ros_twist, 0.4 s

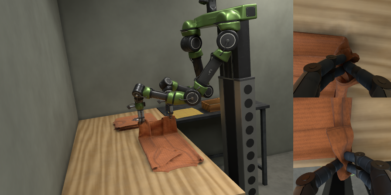R 339 -123 135, 5 0 -100, -10 -99 0, 0, tips 0 -6 144, 12 11 146, -12 12 146. L 545 -144 137, 0 1 -100, -11 -99 -1, 0, tips 0 10 144, 12 -1 146, -12 -1 145. Base. Camera 958 1497 646, -27 -94 -20, -95 30 -12

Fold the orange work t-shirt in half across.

right_twist: {linear: {x: 0.001, y: 0.000, z: 0.090}, angular: {x: 0.00, y: 0.00, z: 0.00}}
right_gripper: {position: 0.000}
right_thumb: {thumb_x: 0.000, thumb_y: 0.000, thumb_z: 0.000}
right_index: {index_x: 0.000, index_y: 0.000, index_z: 0.000}
right_middle: {middle_x: 0.000, middle_y: 0.000, middle_z: 0.000}
left_twist: {linear: {x: 0.002, y: 0.000, z: 0.090}, angular: {x: 0.00, y: 0.00, z: 0.00}}
left_gripper: {position: 0.000}
left_thumb: {thumb_x: 0.000, thumb_y: 0.000, thumb_z: 0.000}
left_index: {index_x: 0.000, index_y: 0.000, index_z: 0.000}
left_middle: {middle_x: 0.000, middle_y: 0.000, middle_z: 0.000}
cmd_vel: {linear: {x: 0.000, y: 0.000}, angular: {z: 0.000}}
